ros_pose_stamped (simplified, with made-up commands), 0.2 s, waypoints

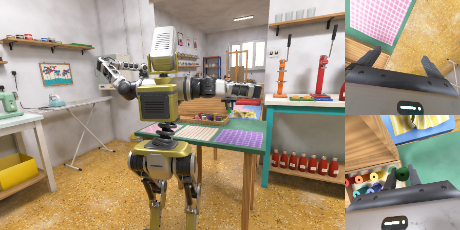R 567 -358 106, 41 -10 -91, -23 -97 0, 31. L 413 280 243, 0 0 -100, 0 100 0, 110. Base. Camera -854 -284 399, 94 26 -23, 26 -97 -5
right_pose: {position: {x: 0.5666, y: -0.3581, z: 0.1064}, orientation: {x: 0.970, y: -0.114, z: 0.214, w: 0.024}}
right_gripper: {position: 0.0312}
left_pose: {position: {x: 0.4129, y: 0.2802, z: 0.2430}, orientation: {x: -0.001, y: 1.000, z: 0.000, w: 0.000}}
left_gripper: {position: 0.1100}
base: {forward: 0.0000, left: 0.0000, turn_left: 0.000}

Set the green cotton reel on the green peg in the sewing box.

right_pose: {position: {x: 0.5788, y: -0.3103, z: 0.0921}, orientation: {x: 0.970, y: -0.113, z: 0.215, w: 0.023}}
right_gripper: {position: 0.0262}
base: {forward: -0.0001, left: 0.0000, turn_left: 0.000}
